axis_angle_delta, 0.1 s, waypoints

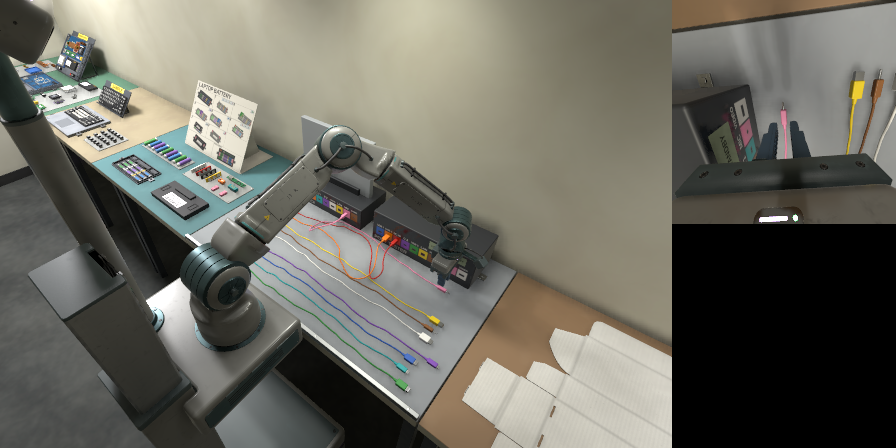R 568 -312 54, 8 0 -100, -100 2 -8, 17. Base. Camera -180 -532 890, 58 49 -66, 64 -77 -1

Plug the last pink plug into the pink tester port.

position: 0.3 0.1 -3.4; rotation: -0.16 0.04 0.99 0.6
base: 0.0 0.0 0.0
